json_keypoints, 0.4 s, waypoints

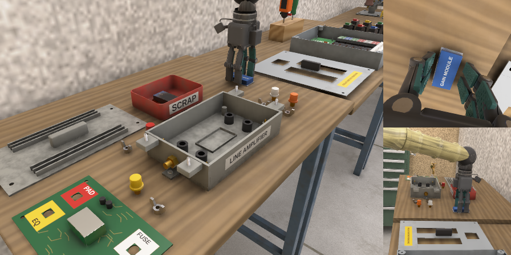R 769 -535 26, 0 0 -100, -20 -98 0, 54. Camera 466 253 352, 44 -73 -52, -86 -51 -1
{"arm": {"points": [768.6, -535.8, 146.3, 776.5, -499.0, 26.4, 761.7, -571.9, 26.1]}}

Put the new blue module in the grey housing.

{"arm": {"points": [768.6, -535.9, 147.0, 773.7, -513.4, 27.1, 764.6, -557.8, 26.9]}}
